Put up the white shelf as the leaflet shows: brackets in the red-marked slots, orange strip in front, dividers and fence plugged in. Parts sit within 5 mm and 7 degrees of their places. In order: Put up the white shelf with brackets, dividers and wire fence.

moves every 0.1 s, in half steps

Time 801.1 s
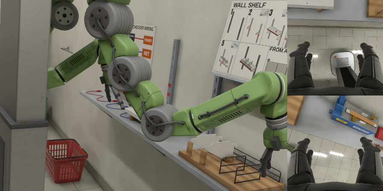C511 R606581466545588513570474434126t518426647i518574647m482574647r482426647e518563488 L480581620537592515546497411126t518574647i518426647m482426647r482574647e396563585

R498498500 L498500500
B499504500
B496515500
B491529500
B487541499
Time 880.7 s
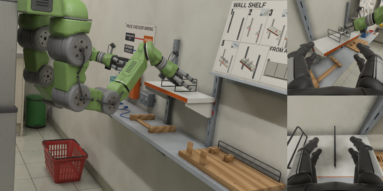C511 R552556650576552540548499412100t518441651i518558652m482555652r482445652e467572577 L487550691595516473472500404110t518563647i518438647m482437647r482563647e402593658

Rt500478494i500526494m500527494r500475494
hold
Rt500497499m500506498
Rt500499499i500501499m500500499r500498499
R490480492t500514500i500494500m500494500r500506500
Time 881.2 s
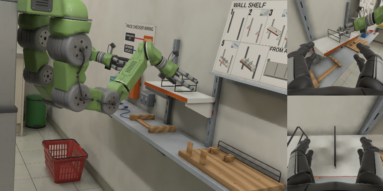C511 R552556650576552540548499412126t518427647i518574647m482573647r482427647e467572577 L487550691595516473472500404110t518563647i518438647m482437647r482563647e402593658

R475448485t500514500i500489500m500489500r500512500
R463424477500498500500i500489500m500489500r500511500e502474512
R457412470498498500500t500505499i500490499m500490499r500510499e503468516
R472430451491494496500t500504499i500490499m500489499r500510499
R495464425482488489500t500504500i500490500m500489500r500511500
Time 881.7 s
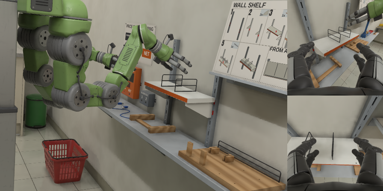C511 R543537641576551541551493414095t518444646i518555647m482555646r482446646e467566579 L487550691595516473472500404110t518563647i518438647m482437647r482563647e402593658

R517492409473484487500t500505500i500489500m500488500r500512500
R526506403471482487500t500507500i500488497m500487495r500512495
R528512403471482485500t500508500i500489493m500488491r500512491
R526512405473482485500t500508499i500488487m500488485r500512485
R524512406473482485500t500508496i500488487m500489489r500511489
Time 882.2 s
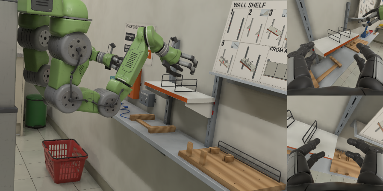C511 R550540615576551541562465430064t518455646i518535637m482534634r482466634e468571565 L487550690595516472472500404110t518563647i518438647m482437647r482563647e402593658

R524512406471482485500t500508492i500489491m500489493r500511493
R526512407471482485500t500509489i500490496m500489498r500510498e512518459 Le500498500
R529516409473482485500t500512488i500490499m500489499r500511499
R531522412473482485500t500510492i500488500m500488500r500512500
R533528418471482485500t500508496i500489500m500495500r500507500
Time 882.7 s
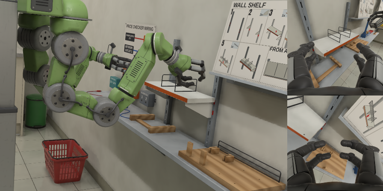C511 R558545591576551541565439454031t518472631i518519631m482517631r482483631e470576552 L487550690595516472472500404110t518563647i518438647m482437647r482563647e402592657

R534534426470482483500t500505499i500495500m500495500r500505500
R538542433472482483500t500505500i500496500m500496500r500503500
R541552441473482485500t500508500
R546560446473482485500
R550568453472482483500t500506500r500501500
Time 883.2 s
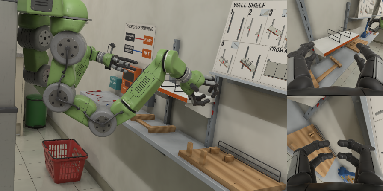C511 R570559575576550541560422484016t518482630i518513631m482513631r482486631e470583544 L487550690595516473472500404110t518563647i518438647m482437647r482563647e402593657

R551578461472482483500t500505500
R554582465470482483500t500502500
R555584469473482485500t500502499i500495498m500496498r500505498
R557586477475484487500t500502500i500500499m500501500r500500501
R560586484477486486500i500501500m500501500r500499500
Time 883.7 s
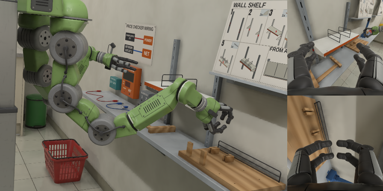C511 R586582567576551541549414515009t518486630i518511630m482512630r482489630e472589540 L487550690595516473472500404110t518563647i518438647m482437647r482563647e402593657

R560582496482490489500m500502501
R559578509488494492500r500499500
R554568518
R547556523
R537544523
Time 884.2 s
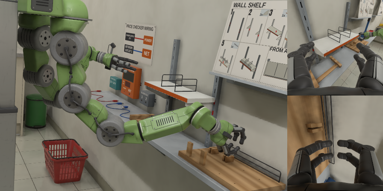C511 R602601570576550541544413523010t518487631i518513630m482513631r482487630e479590541 L487550690595516473472500404110t518563647i518438647m482437647r482563647e402593657

R528534519
R517520513
hold
hold
hold
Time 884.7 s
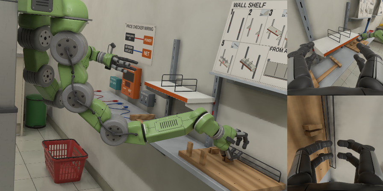C511 R605605572577550541544413523010t518487631i518513630m482513631r482487630e481589542 L487550690595516473472500404110t518563647i518438647m482437647r482563647e401593657

hold
hold
hold
R498498502
hold
hold
R498498500
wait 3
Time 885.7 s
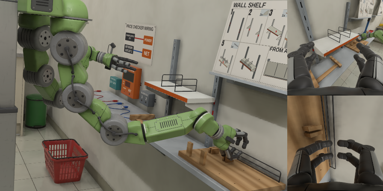C511 R605605573577550541544413523010t518487631i518513630m482513631r482487630e481589543 L487550690595516473472500404110t518563647i518438647m482437647r482563647e401593657

R514510507498500500500
R532522516496498503500
R534522518
R527520515498500502500
R521516512
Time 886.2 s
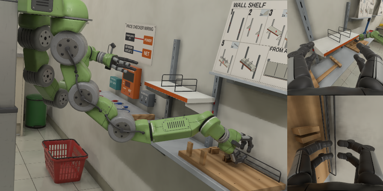C511 R612610576575552540546415525010t518487631i518513630m482513631r482487630e488585544 L488550690595516473472500404110t518563647i518438647m482437647r482563647e402593657

R518510511
R514508507
R511504506
R505504503
hold
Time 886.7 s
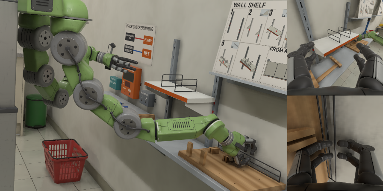C511 R616613578575552540546415525010t518487631i518513630m482513631r482487630e492583545 L487550690595516473472500404110t518563647i518438647m482437647r482563647e401593657

hold
hold
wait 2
Rt500505500i500495500m500495500r500505500
hold
R500496498t500505500i500495500m500495500r500505500
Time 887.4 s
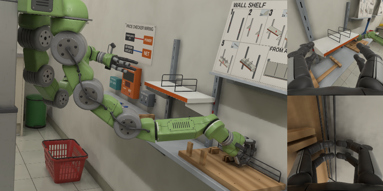C511 R616613578575552540546415525002t518491630i518509630m482509631r482491631e492583545 L487550690595516473472500404110t518563647i518438647m482437647r482563647e401593657

Rt500504500i500495500m500495500r500505500
Rt500504500i500495500m500496500r500504500
Rt500499500i500499499m500499499r500501499
Rt500501497i500495496m500495496r500504496
R498500500r500505496
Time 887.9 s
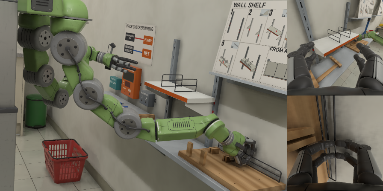C511 R616612578575552540546415525000t518493630i518507631m482507631r482492631e492583545 L487550690595516473472500404110t518563647i518438647m482437647r482563647e401593657

Rt500502498
Rt500502499
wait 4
R498486500t500504498i500491495m500491495r500509495
R498472500t500507496i500487491m500487491r500514491
R498460500t500508495i500486491m500486491r500515490
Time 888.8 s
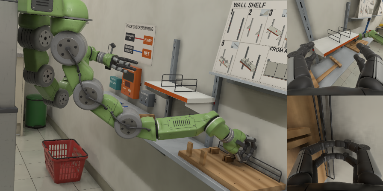C511 R616610578575552540546415525000t518494629i518505629m482505629r482494630e492582545 L487550690595516473472500404110t518563647i518438647m482437647r482563647e401593657

R498464498t500508495r500514491
R500476498
hold
Rr500514491
hold
hold
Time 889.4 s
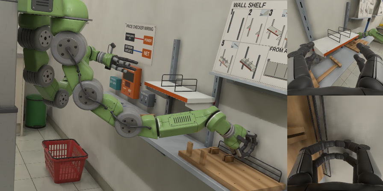C511 R616605578575552540546415525000t518494629i518505630m482505629r482494629e493581545 L487550690595516473472500404110t518563647i518438647m482437647r482563647e401593657

R496502499502500498500t500504497i500492494m500492495r500508494
R493506497t500497500i500501499m500502499r500499499
R493510497501500496500t500492501i500508501m500509501r500492501
R493510497503500495500i500509502m500510502r500491502
R493510497503500495500t500495501m500507501r500493501
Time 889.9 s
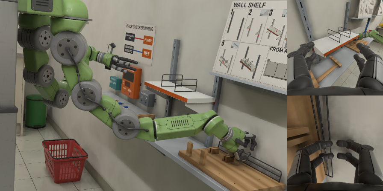C511 R615608578577549541543413523010t518487630i518512630m482513630r482487631e491583545 L487550690595516473472500404110t518563647i518438647m482437647r482563647e401593657

R495508495503500495500t500499501m500503501
R495508495503500495500i500501500r500499500
R495510497m500499500r500501500
R498510500501500496500m500499500
R500508502
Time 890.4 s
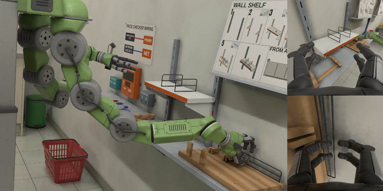C511 R615611577578546542540411522012t518486631i518514631m482514630r482486630e489585544 L487550690595516473472500404110t518563647i518438647m482437647r482563647e401593657

R503506504t500501500i500499500m500499500r500501500
R507504505
R509504504
R507502503
R502502502
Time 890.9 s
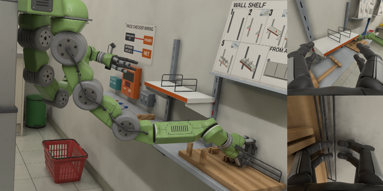C511 R617612578579546542540411522010t518487631i518513631m482513630r482487630e491584545 L487550690595516473472500404110t518563647i518438647m482437647r482563647e401593657

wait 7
R498498500
R500500500
hold
R498498500
hold
hold
Rt500502500i500497500m500498500r500502500
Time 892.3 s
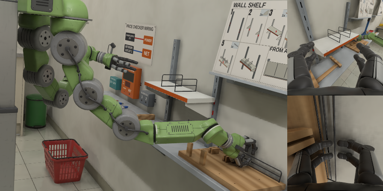C511 R617613579579545542540411522009t518487631i518513631m482513630r482487630e491584545 L487550690595516473472500404110t518563647i518438647m482437647r482563647e401593657

Rt500505500i500495500m500495500r500505500
Ri500495500
Rt500504500i500495500m500495500r500505500
Rt500499500i500495500m500495500r500505500
Rt500500499i500499499m500499499r500501499
Rt500502498i500496497m500498498r500504497
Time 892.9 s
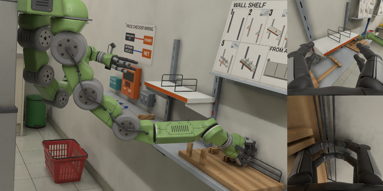C511 R617613579579546542540411522000t518491631i518507631m482507631r482492631e491584545 L487550690595516473472500404110t518563647i518438647m482437647r482563647e401593657

Rt500503498i500495496m500497497r500505496
Rr500505497
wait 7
R495498497
R491498496
hold
